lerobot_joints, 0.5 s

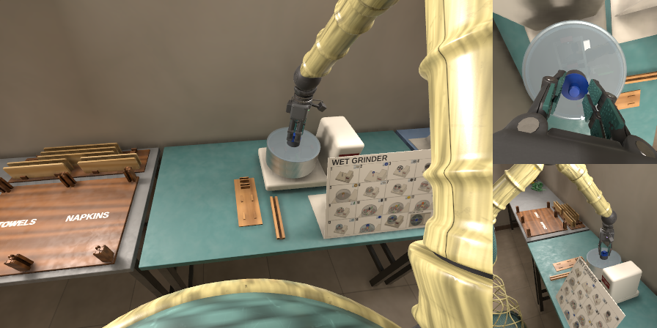R joints 135 7 0 96 -8 -39 121, 792 -282 1066, 0 1 -100, -87 49 0, 42. Torso joints 767. Base. Camera 130 -10 1616, 69 -8 -72, -12 -99 0
{"j1.pos": 134.5, "j2.pos": 7.4, "j3.pos": 0.4, "j4.pos": 95.9, "j5.pos": -8.1, "j6.pos": -38.6, "j7.pos": 120.8, "grip.pos": 38, "t1.pos": 766.5, "forward.pos": 0.0, "left.pos": 0.0, "turn_left.pos": 0.0}

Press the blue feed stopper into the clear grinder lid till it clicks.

{"j1.pos": 135.0, "j2.pos": 7.3, "j3.pos": 0.4, "j4.pos": 96.0, "j5.pos": -8.0, "j6.pos": -39.0, "j7.pos": 120.7, "grip.pos": 53, "t1.pos": 766.8, "forward.pos": -0.1, "left.pos": 0.0, "turn_left.pos": 0.0}
